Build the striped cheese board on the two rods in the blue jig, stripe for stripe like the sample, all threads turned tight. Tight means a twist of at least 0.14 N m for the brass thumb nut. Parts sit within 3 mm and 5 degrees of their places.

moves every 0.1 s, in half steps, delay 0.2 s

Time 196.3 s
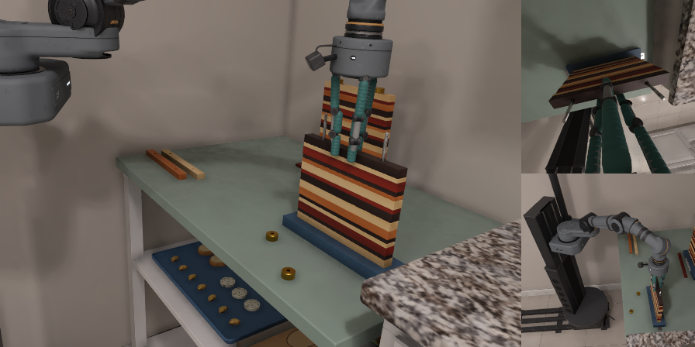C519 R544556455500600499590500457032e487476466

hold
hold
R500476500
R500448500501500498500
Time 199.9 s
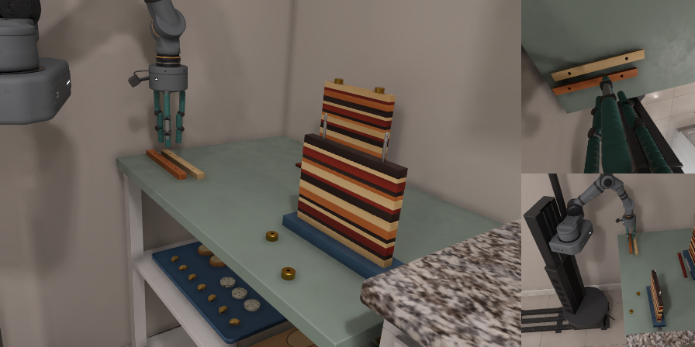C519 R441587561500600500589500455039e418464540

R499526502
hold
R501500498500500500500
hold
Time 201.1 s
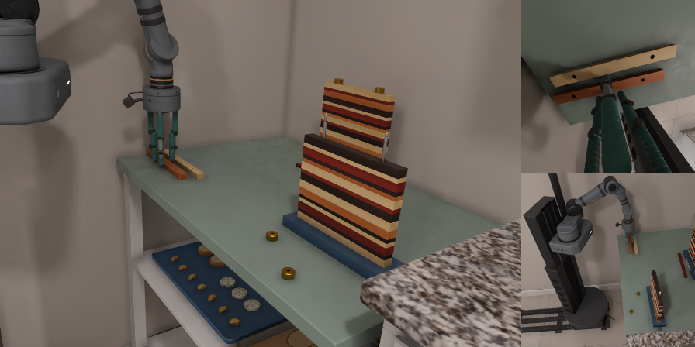C519 R437601565500600500590500455039e419474546

R500510500
hold
hold
R500500500500500500485
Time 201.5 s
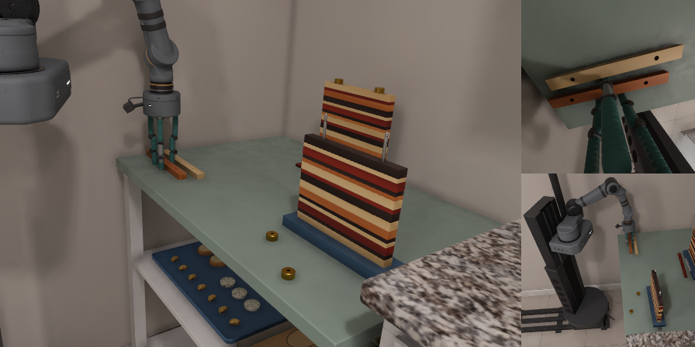C519 R437604565500600500590500455039e420477547

R500500500
hold
hold
hold
hold
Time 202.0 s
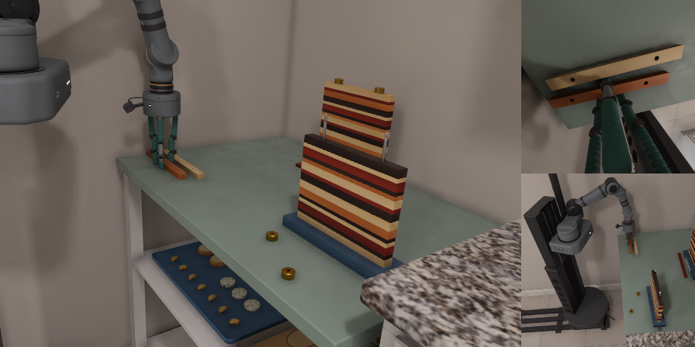C519 R437604565500600500590500455033e420477547

hold
hold
hold
hold
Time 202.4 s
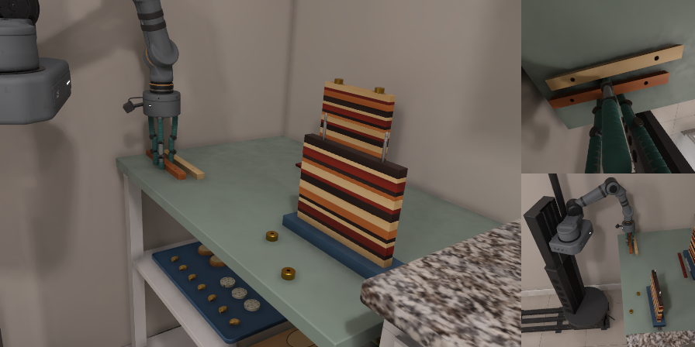C519 R437604565500600500590500455032e420477547

R500476500
R502450497
R514432485
R530426471
R547432454
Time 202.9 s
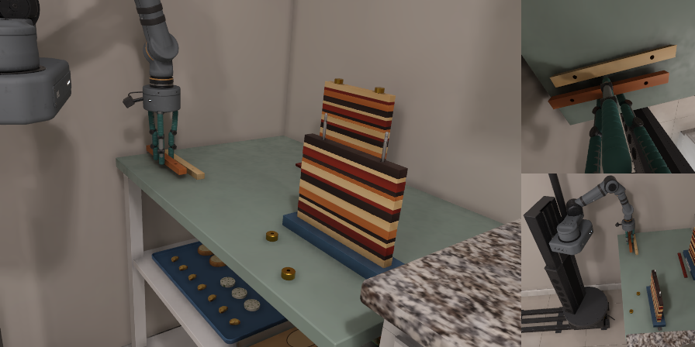C519 R437599565500600500590500455032e418472545

R561444439e526458446
R568448432e529466442
R568448432
R568448432
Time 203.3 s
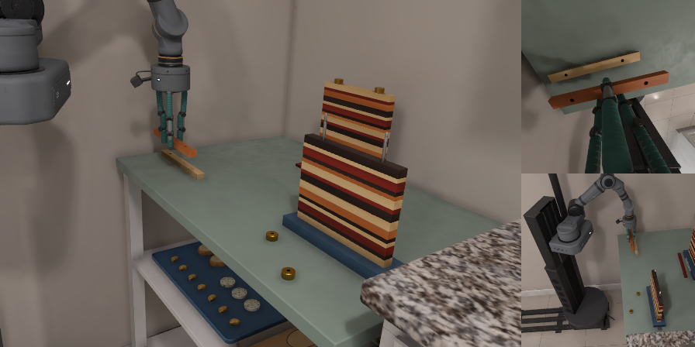C519 R447584555501600501590500455032e422461535

R568450432500498500500
R568450432
R568450432
R567450433
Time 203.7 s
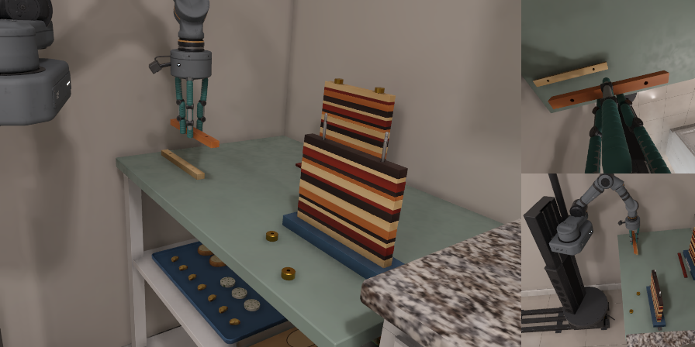C519 R462572540500600501590500456032e428453523

R569450434
R569450434
R568448432
R568448432
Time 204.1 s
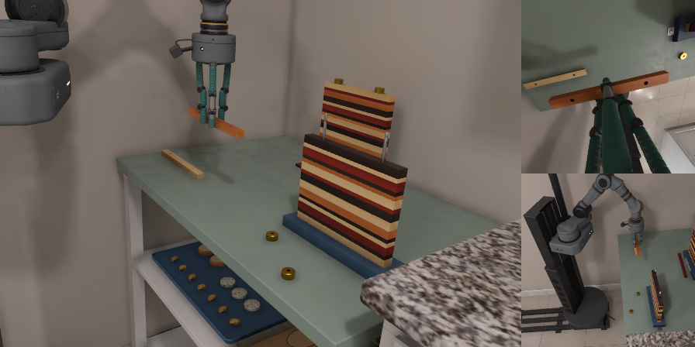C519 R477561525500600501590500456032e434448513

R568450432
R567450433
R568450432
R568450432e542510462
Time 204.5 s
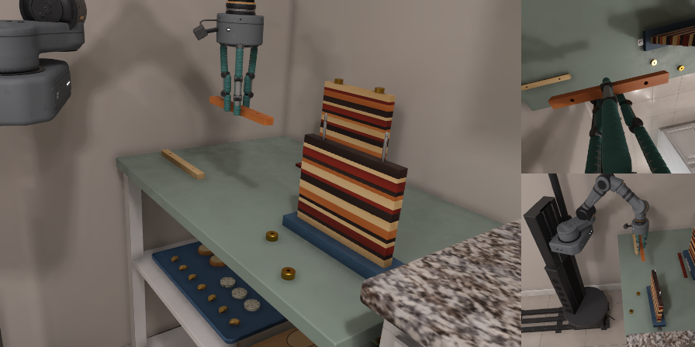C519 R492549510500600501590500456032e442446504

R568452432500498500500
R571456431
R573462428
R575472424
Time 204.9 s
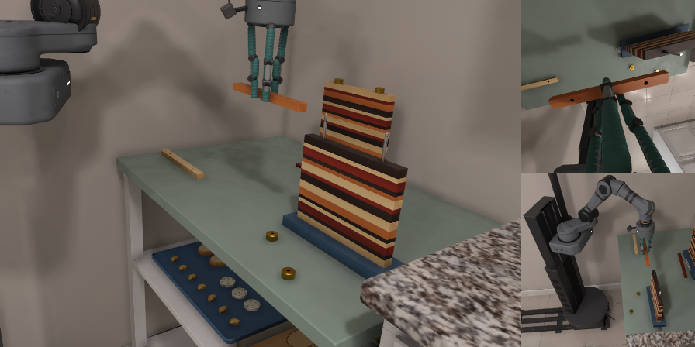C519 R507538494500600500590501457032e451447495

R577482425
R577494425
R578502423
R578506423
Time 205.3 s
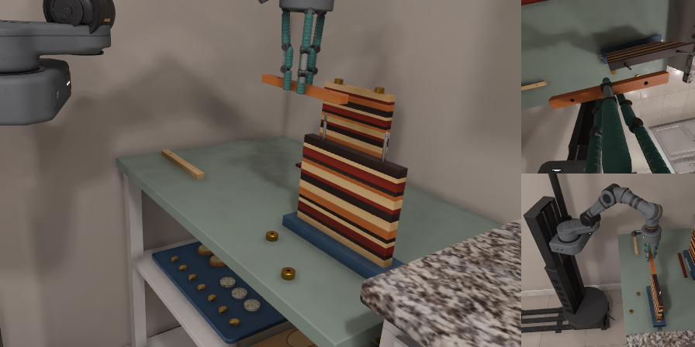C519 R523531478499600500590501457032e466452483

R574510426
R561508439
R542506458
R522502480
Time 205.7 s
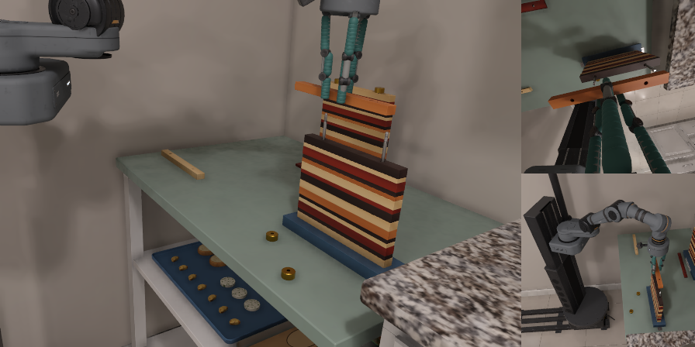C519 R540532462499600500590501457032e482464468

hold
hold
hold
R494514494498500499500
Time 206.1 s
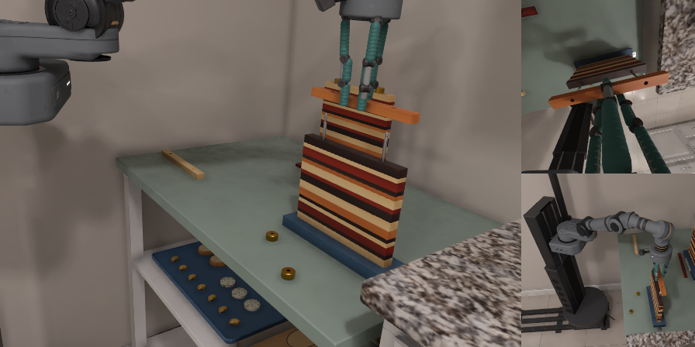C519 R546533456500600501590500457032e488471461

R489526491
R492526498
R497526501e498510511
R501526498
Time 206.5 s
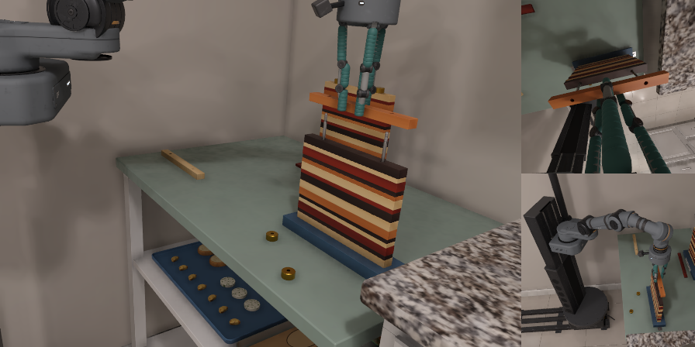C519 R544536455500600500590500457032e486469463

R500526500
R500522500
R500518500
hold
